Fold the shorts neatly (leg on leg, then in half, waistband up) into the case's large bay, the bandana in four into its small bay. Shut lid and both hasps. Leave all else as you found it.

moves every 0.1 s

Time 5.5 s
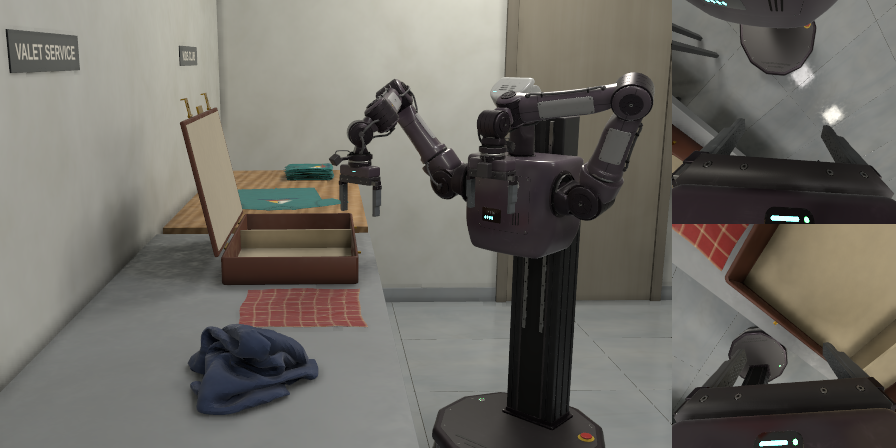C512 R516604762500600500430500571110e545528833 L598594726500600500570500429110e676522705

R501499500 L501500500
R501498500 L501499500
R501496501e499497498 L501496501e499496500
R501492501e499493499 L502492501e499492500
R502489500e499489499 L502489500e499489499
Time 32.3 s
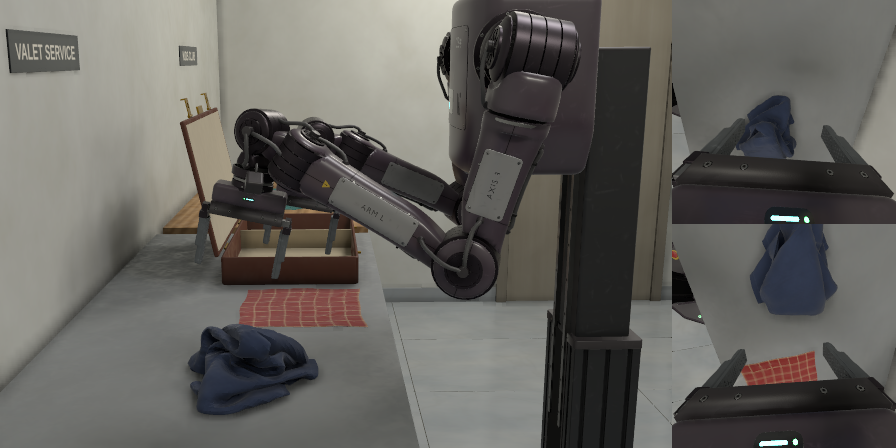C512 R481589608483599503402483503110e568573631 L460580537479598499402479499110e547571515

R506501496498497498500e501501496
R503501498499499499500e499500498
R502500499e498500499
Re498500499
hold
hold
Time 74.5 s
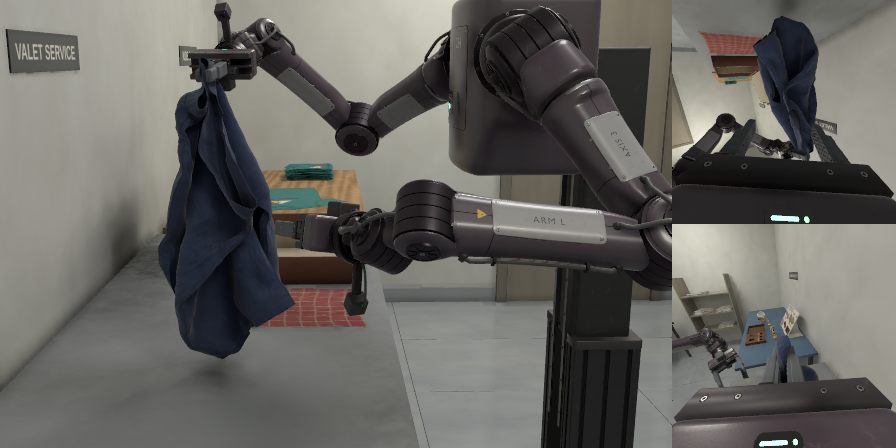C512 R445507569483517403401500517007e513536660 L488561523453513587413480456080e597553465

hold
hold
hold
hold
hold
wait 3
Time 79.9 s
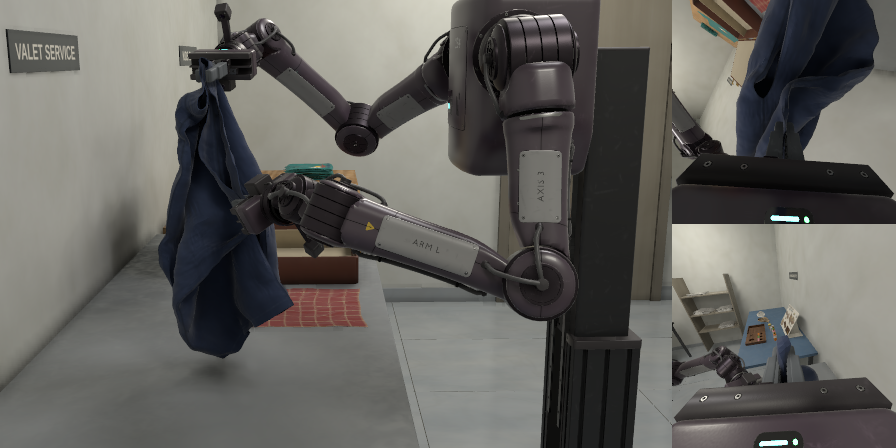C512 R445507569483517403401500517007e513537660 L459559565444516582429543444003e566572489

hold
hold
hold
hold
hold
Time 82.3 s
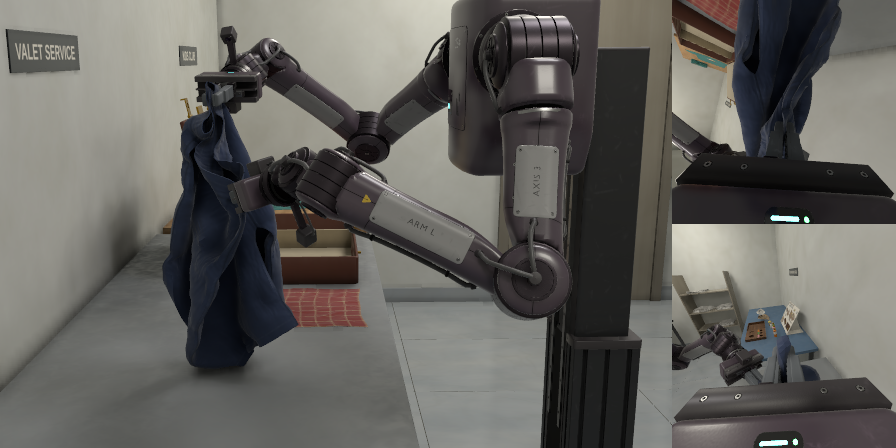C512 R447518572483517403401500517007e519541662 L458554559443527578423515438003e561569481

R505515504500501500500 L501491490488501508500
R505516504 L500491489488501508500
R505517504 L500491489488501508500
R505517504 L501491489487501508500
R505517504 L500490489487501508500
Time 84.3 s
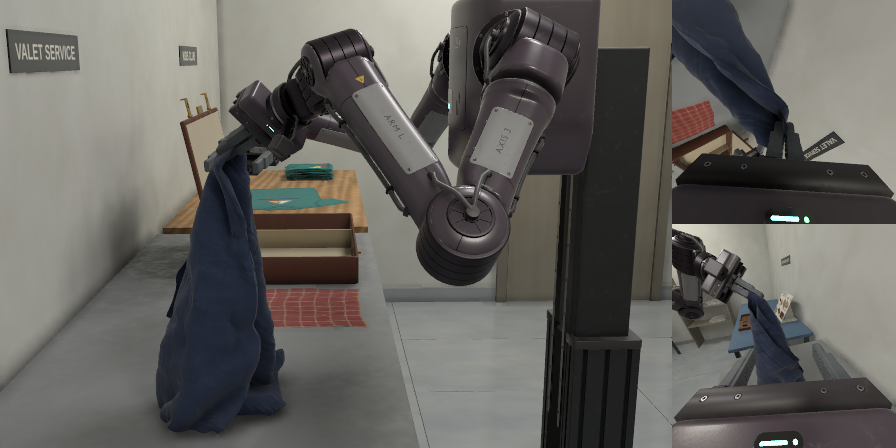C512 R453547585476518404403500524081e541550670 L456534543427549548435429473003e536549460

R507511512500502501500 L500490500491502503500e480475489
R511513515499503501500 L500489501491503503500e479474492
R513516518499504500500 L500489501491503503500e480474494
R515519520500504500500 L499490502492502503500e481475497
R517520521500504500500 L499490502492502503500e482476500
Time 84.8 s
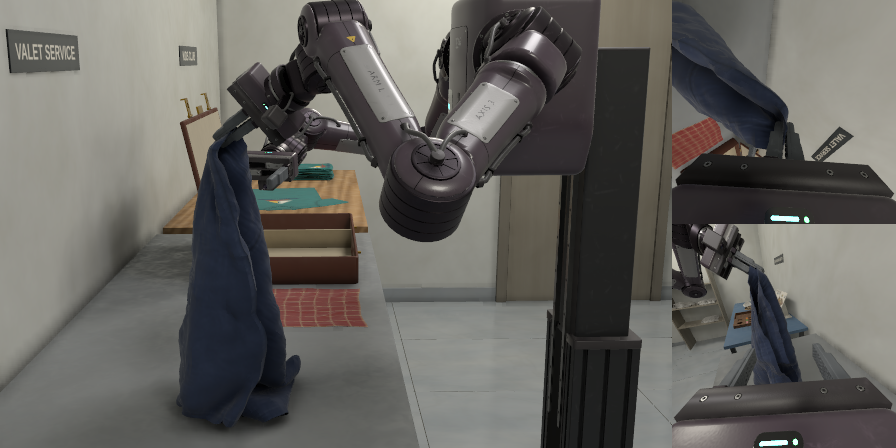C512 R460557594470517406405500530081e553550674 L455529543426552542438422489003e525535455

R518522522499504500500 L499490502492502502500e482479501
R520523523499504500500 L498489502492502502500e482480504
R520523524499504501500 L498490502492502502500e483482506
R521523523500504501500 L499491502492502503500e485482505
R521522523500504500500 L499491502493502503500e488479503
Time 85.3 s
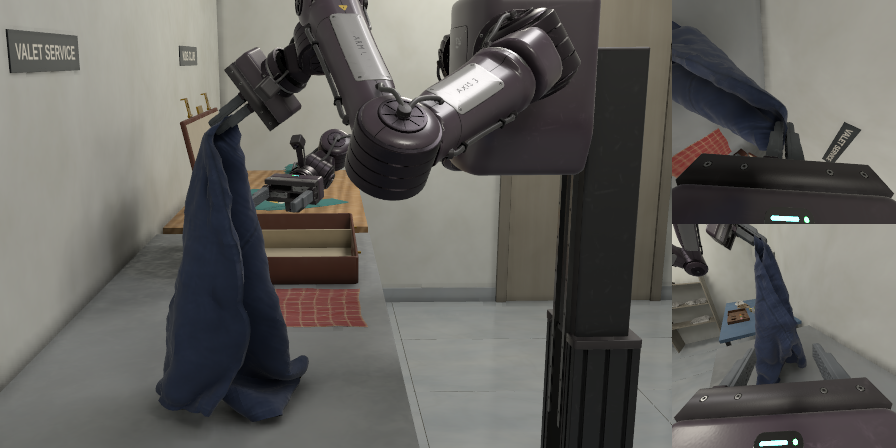C512 R470570608463516409407499538081e571548677 L453525545425555537442419503003e516523457

R521521522499504500500 L499490502493502502500e489476500
R519521521499504500500 L499491501494501502500e491476501
R518520519500504500500 L499492501495501502500e494478500
R517517518500504500500 L499493501495501502500e495479499
R515515516500503501500 L499493500495501502500e495482501
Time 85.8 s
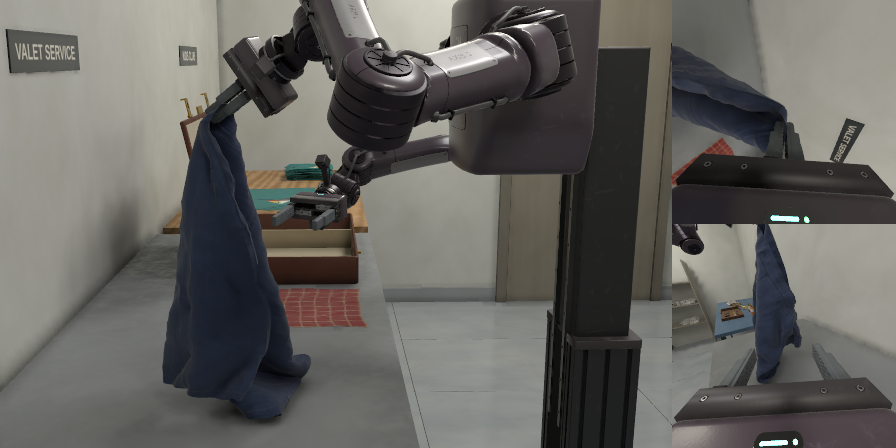C512 R480581619456515412411500545081e583545677 L451521546424557532444418514003e512510457

R512512512500502501500 L500494500496501501500e496486500
R509509509499502500500 L500495500497501501500e498488500
R506505505
hold
hold
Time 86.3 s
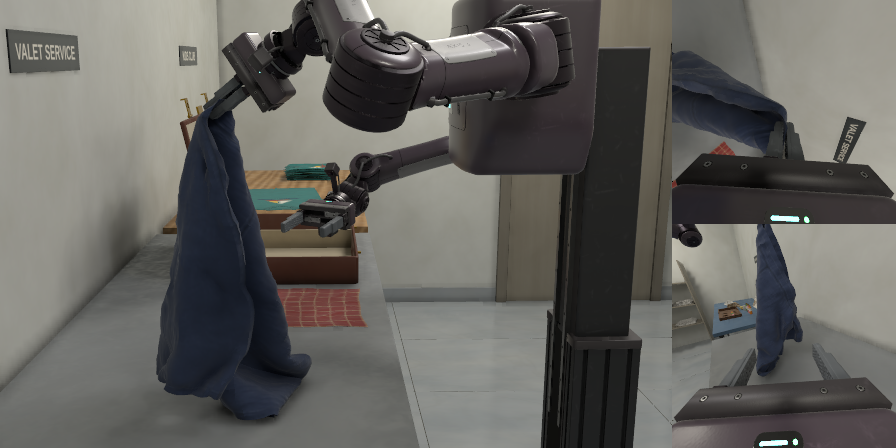C512 R483584623454513412412500547081e586544677 L451520546424557530445418517003e510505457

hold
hold
hold
R501499497
hold
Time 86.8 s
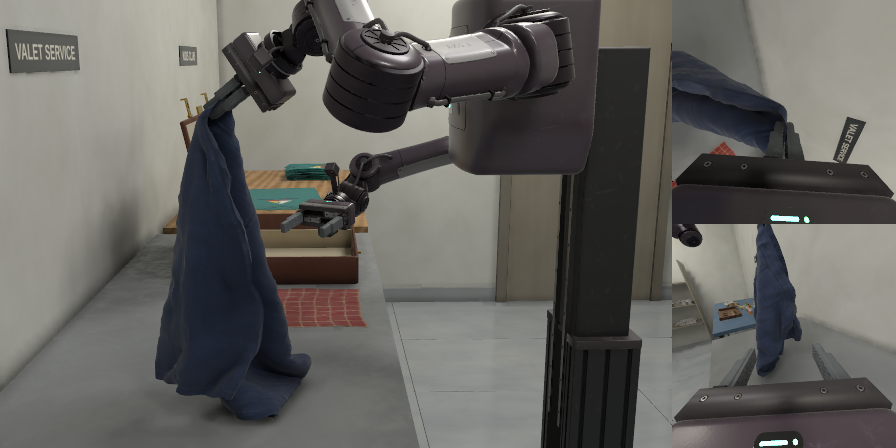C512 R483584622454514412412500547081e586544676 L451520546424557530445418517003e510505457

hold
hold
hold
hold
hold
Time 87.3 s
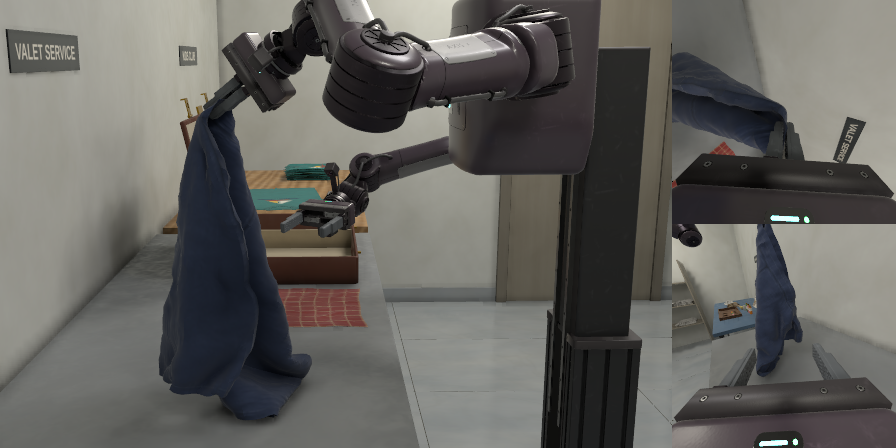C512 R483584622454514412412500547081e586544676 L451520546424557530445418517003e510505457

hold
hold
hold
hold
hold
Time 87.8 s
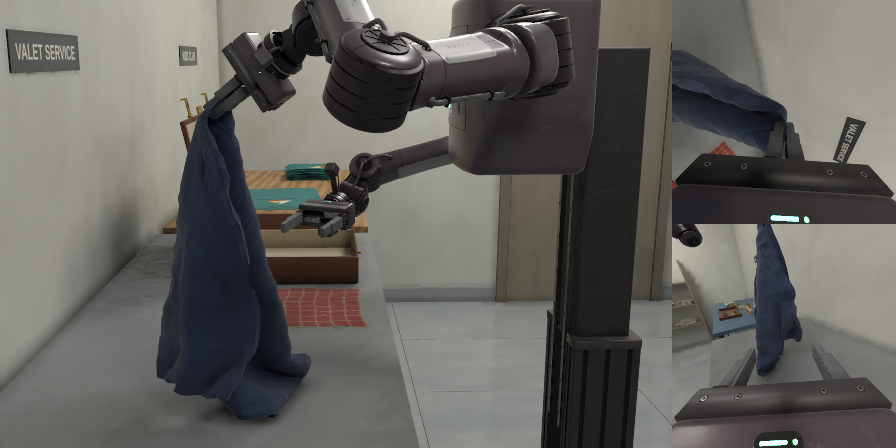C512 R483584622454514412412500547081e586544676 L451520546424557530445418517003e510505457

hold
hold
hold
hold
hold
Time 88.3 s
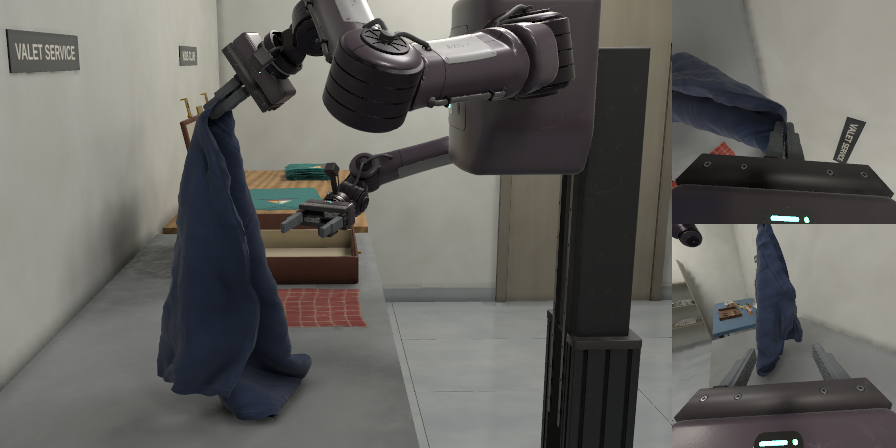C512 R483584622454514412412500547081e586544676 L451520546424557530445418517003e510505457

hold
hold
hold
hold
hold
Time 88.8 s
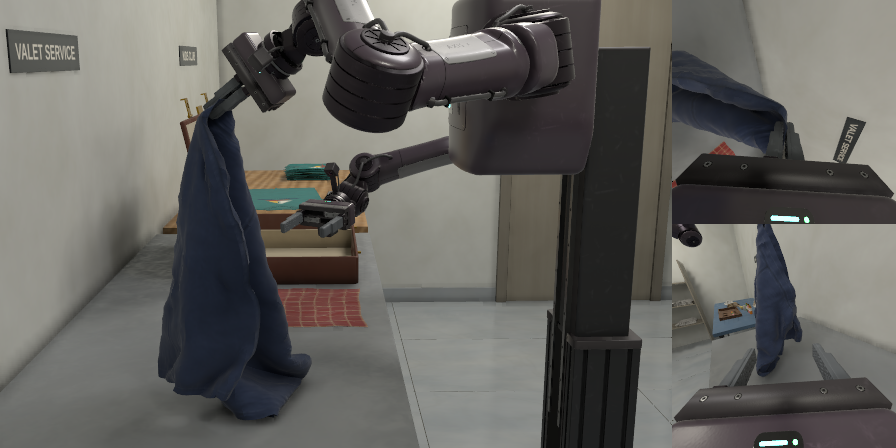C512 R483584622454514412412500547081e586544676 L451520546424557530445418517003e510505457

hold
hold
hold
hold
hold
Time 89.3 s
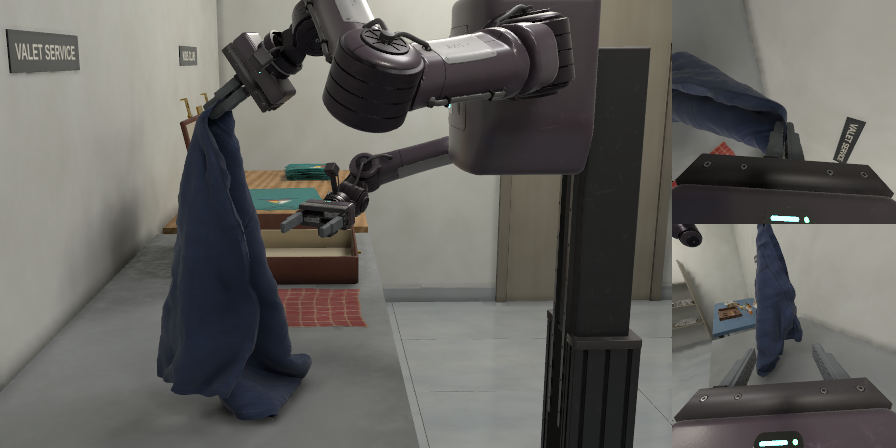C512 R483584622454514412412500547081e586544676 L451520546424557530445418517003e510505457

hold
hold
R496499497501498500500
R490499495501496500500
R484500493500495500500
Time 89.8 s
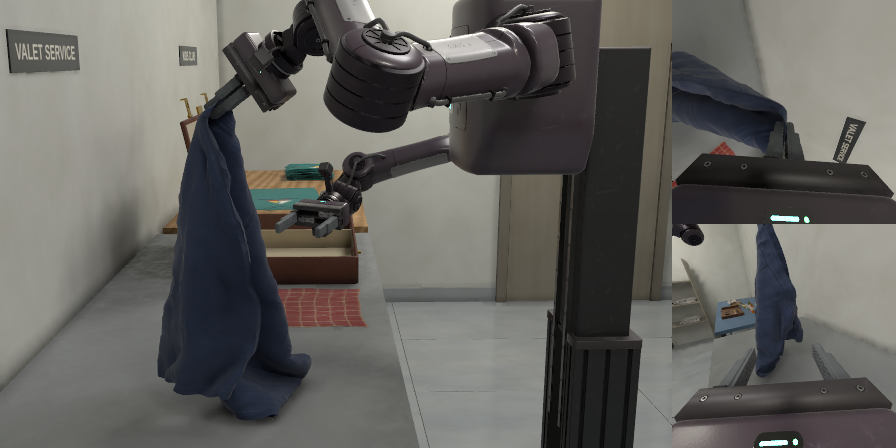C512 R480584621456514411410500544081e582544678 L451520546424557530445418517003e510505457

R481501492500493500500
R478501491501492500500
R476500490501492500500
R475500489501491500500
R474501489501491500500
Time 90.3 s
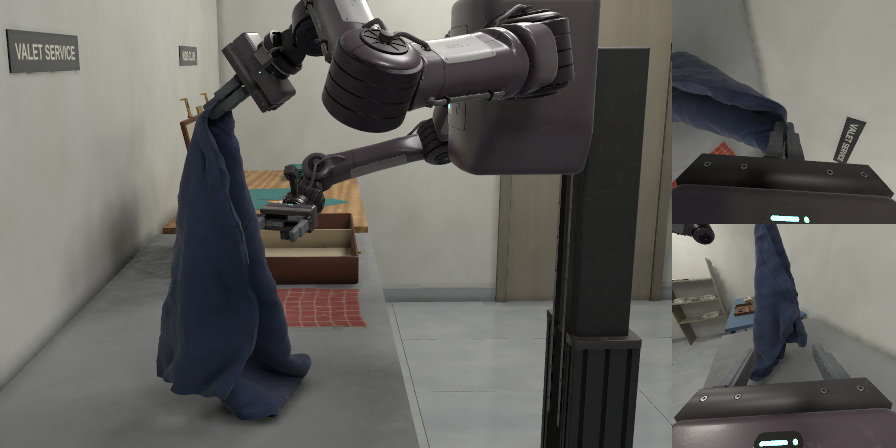C512 R466585616472515405404500528081e560545679 L451520546424557530445418517003e510505457

R472501489502491500500
R472500489501490500500
R474499489501490500500
R475499489501491500500
R478500489501492500500e446476479
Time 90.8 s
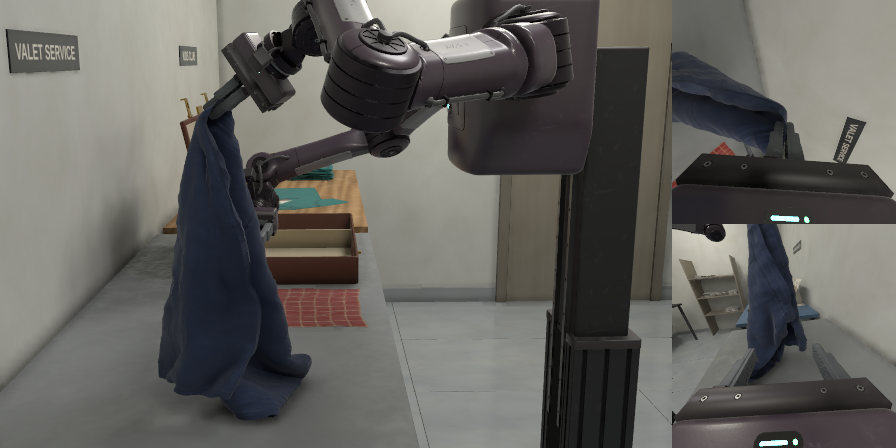C512 R450587611490516402401500511081e529540672 L451520546424557530445418517003e510505457

R480499491501494500500e452474479
R485499494502495500500e460478477
R489499495502496501500
R495499497
R500499499500499500500
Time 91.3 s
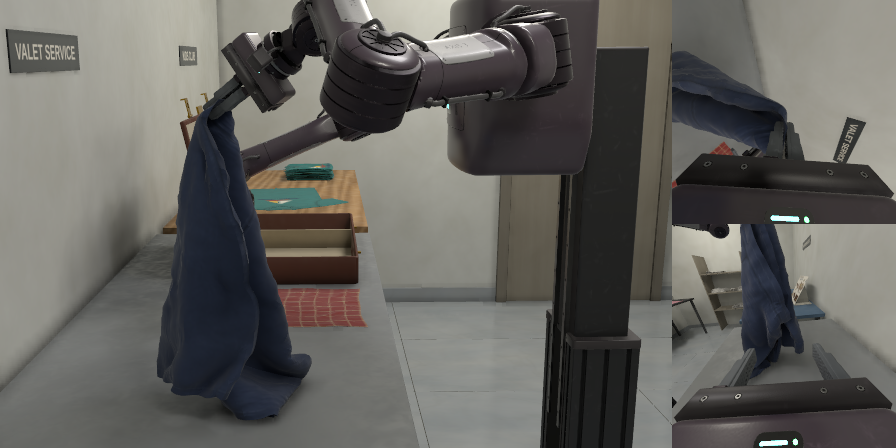C512 R443587609497517402400500503081e511530663 L451520546424557530445418517003e510505457

hold
hold
hold
hold
hold
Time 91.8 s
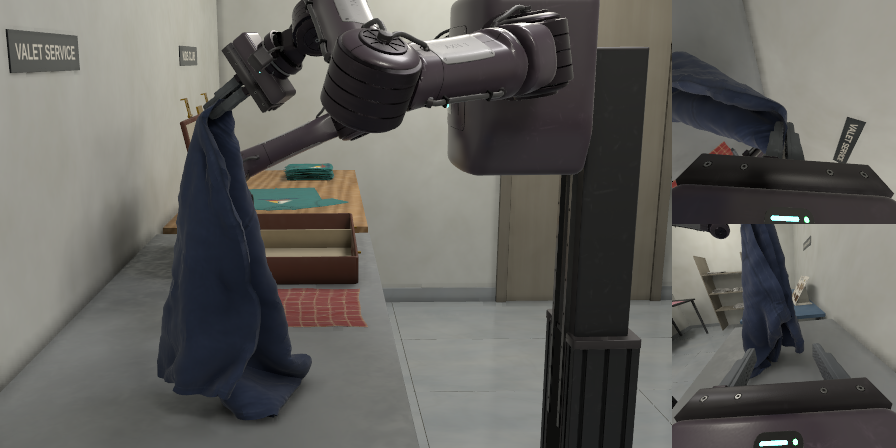C512 R443587609497517402400500503081e510529662 L451520546424557530445418517003e510505457

hold
hold
hold
hold
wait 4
R504498498500500500490 L502497500500503500500
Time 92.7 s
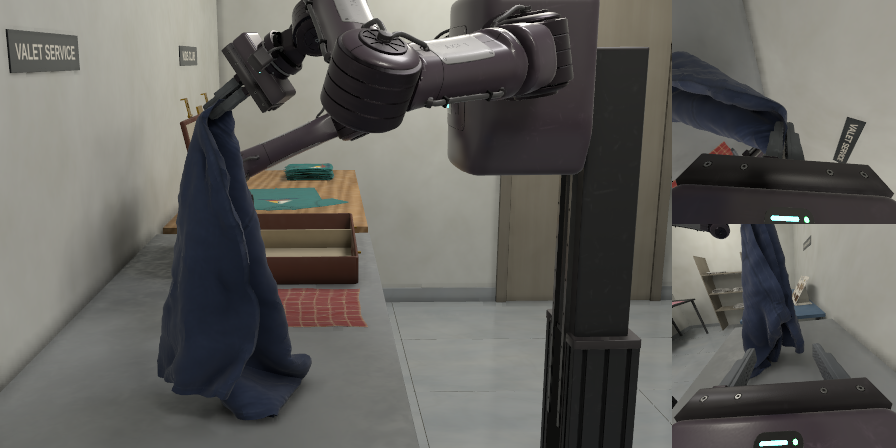C512 R443587609497517402400500503081e511529662 L451520546424557531445418518003e510505457

R506498497 L503496501500506501500e509499491
R507498497 L504495500501508501500e514496486
R507498497e502502501 L504494500501509501500e516494484
R508498497e501498500 L504493501501510501500e516494485
R508497496e503499503 L503493502501511501500e516497487
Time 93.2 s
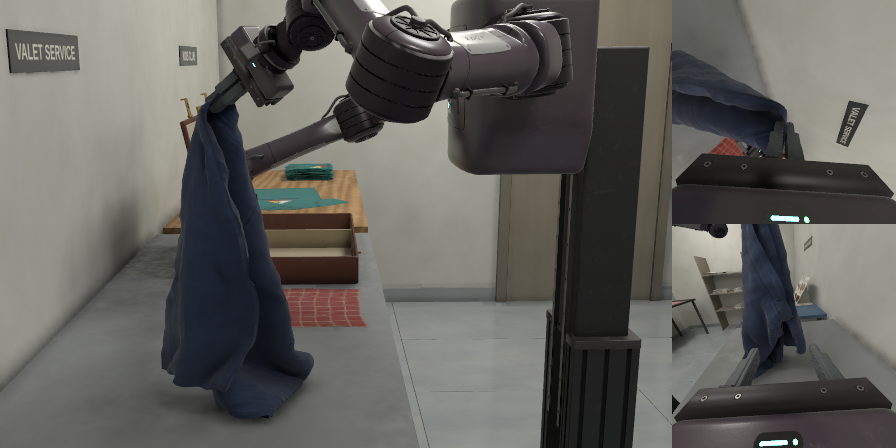C512 R446586608497517402400500503071e513531665 L452517547430556543450417526003e517502450

R510499496500499500500e506503505 L504494502501513501500
R509497497499499500500e506502505 L504492502501514501500
R510497497e506503504 L504493502501514501500
R510497496e506504503 L505492502502514501500
R511497496e506505504 L506492501502515501500
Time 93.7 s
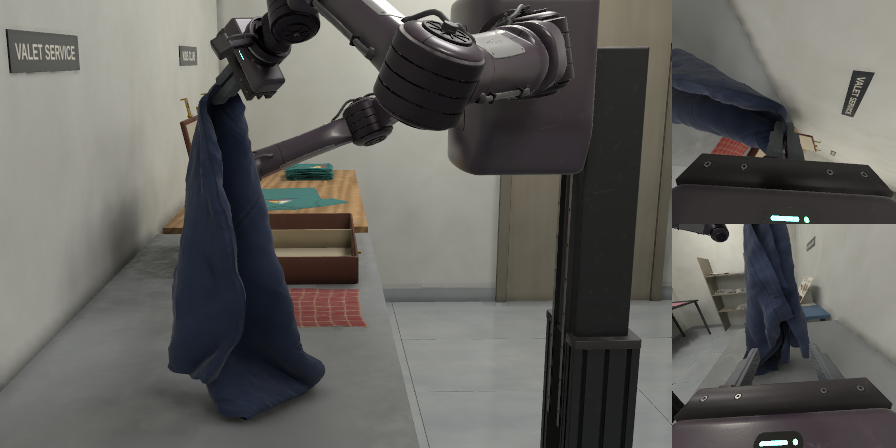C512 R450586606498516401400500502071e519533669 L453514548443554562459416536003e525504445

R511497496499499500500e506503502 L506492501501516501500
R511498496 L505492502501516502500
R511498496 L505493502502516501500
R512497496 L506494502502516501500
R512497496499499500500 L506494502501515501500
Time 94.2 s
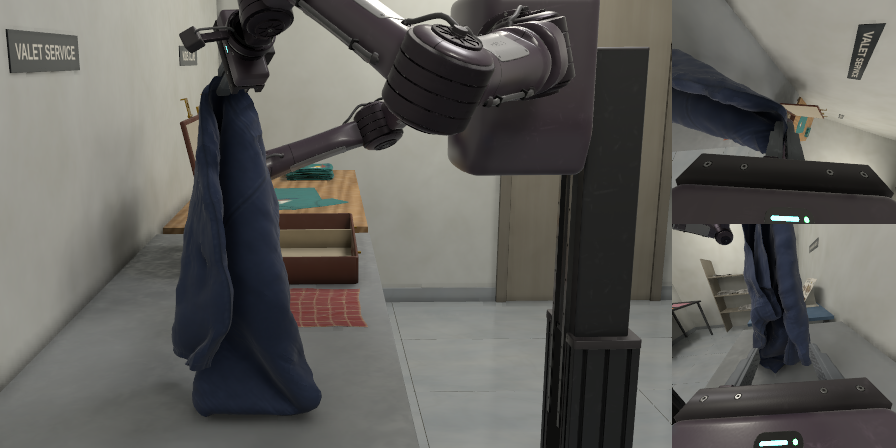C512 R455585604499515401400500501071e525536672 L456511550463552578474414544003e527505444

R512497496 L506495501501515501500
R512497496 L506495501501515501500
R513498496 L506496501501515501500
R513497496499499501500 L506498501501514501500
R512497496 L506499500501513500500
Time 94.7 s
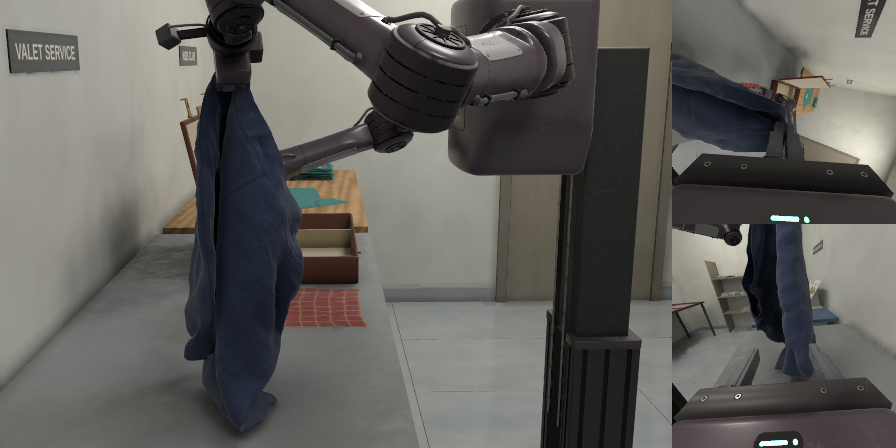C512 R461584602500514401400499499071e530537675 L458509550486550585488413548003e523505446

R512497496 L506498500501514500500
R512498496499499500500 L506498500500514500500
R512498496 L506499499500514500500
R512497496 L506499499500515501500
R512497496 L507500498500516500500
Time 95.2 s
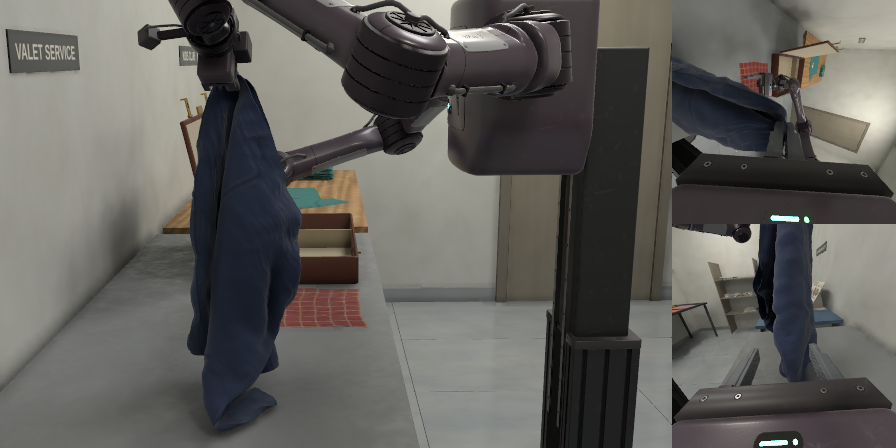C512 R467583600501513401400499499071e536539677 L461509550510550586502413550003e516501451

R512497496499499500500 L507499498500516500500e485478514
R511498497 L507499498500516500500e486473515
R510498497 L507499498500515500500e487471517
R511498497499500500500 L507499497500515500500e487468520
R511498496 L507499497500515500500e488463524
